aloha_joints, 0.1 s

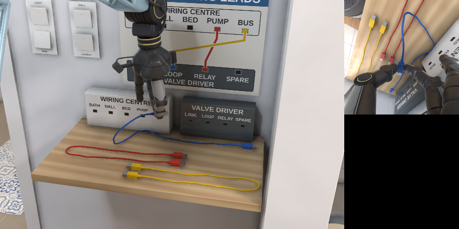R joints -11 28 -26 94 9 57 -45, 746 -113 142, 5 -8 -100, 88 48 1, 11, tips 0 -20 176, 30 95 176, 0 14 178, -30 96 176. Torso joints 336. Camera -243 -392 626, 87 21 -44, 24 -97 1
[-0.196, 0.481, -0.447, 1.639, 0.155, 0.999, -0.782, 0.07, 0.000, -0.020, 0.176, 0.030, 0.095, 0.176, 0.000, 0.014, 0.178, -0.030, 0.096, 0.176, 0.336]

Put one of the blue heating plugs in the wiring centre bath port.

[-0.211, 0.468, -0.378, 1.657, 0.129, 0.972, -0.913, 0.00, 0.000, -0.010, 0.172, 0.030, 0.096, 0.176, 0.000, 0.000, 0.172, -0.030, 0.096, 0.176, 0.336]
